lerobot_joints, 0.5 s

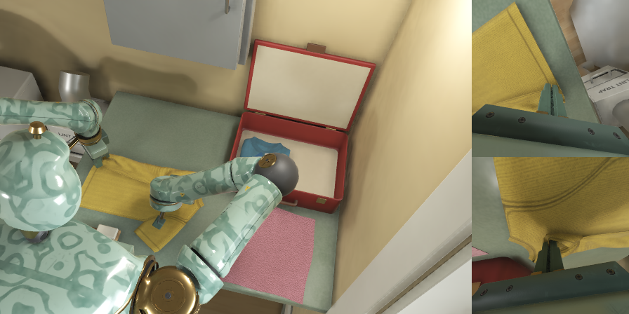R joints 117 28 -130 131 -160 78 -88, 464 -122 29, 54 5 -84, -10 99 -1, 3. L joints 95 35 -96 103 113 -98 61, 488 141 22, -1 0 -100, 62 79 -1, 2. Torso joints 251. Base. Camera -136 -354 1114, 57 8 -81, 25 -96 8
{"right_j1.pos": 117.0, "right_j2.pos": 28.3, "right_j3.pos": -130.2, "right_j4.pos": 131.5, "right_j5.pos": -160.0, "right_j6.pos": 77.8, "right_j7.pos": -88.2, "right_grip.pos": 3, "left_j1.pos": 95.2, "left_j2.pos": 35.0, "left_j3.pos": -96.2, "left_j4.pos": 103.4, "left_j5.pos": 113.1, "left_j6.pos": -98.2, "left_j7.pos": 61.0, "left_grip.pos": 2, "t1.pos": 251.3, "forward.pos": 0.0, "left.pos": 0.0, "turn_left.pos": 0.0}

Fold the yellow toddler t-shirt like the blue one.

{"right_j1.pos": 116.6, "right_j2.pos": 27.8, "right_j3.pos": -130.8, "right_j4.pos": 132.2, "right_j5.pos": -161.9, "right_j6.pos": 79.1, "right_j7.pos": -87.2, "right_grip.pos": 2, "left_j1.pos": 95.0, "left_j2.pos": 35.5, "left_j3.pos": -96.2, "left_j4.pos": 103.7, "left_j5.pos": 112.8, "left_j6.pos": -98.1, "left_j7.pos": 60.8, "left_grip.pos": 2, "t1.pos": 251.3, "forward.pos": 0.0, "left.pos": 0.0, "turn_left.pos": 0.0}
